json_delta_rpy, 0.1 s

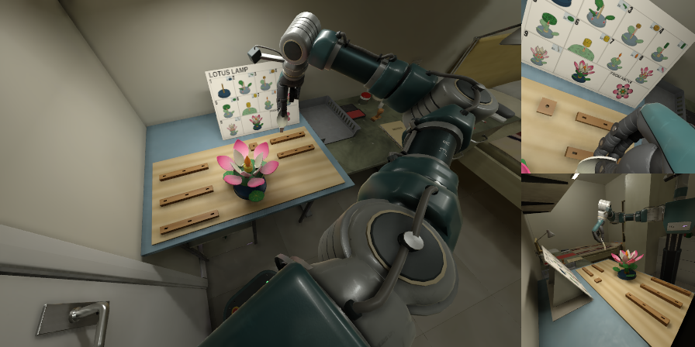R 462 -412 262, -23 15 -96, 77 -57 -28, 0, tips 15 42 124, 24 53 125, 6 53 125, -10 43 56, -22 42 51. Base. Head -37 55. Camera 109 -50 624, 45 -34 -82, -61 -79 0

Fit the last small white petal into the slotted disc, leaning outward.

{"arm": {"position": {"x": -0.1, "y": 26.3, "z": -1.1}, "rotation": {"roll": -0.7, "pitch": -0.1, "yaw": -1.9}}}
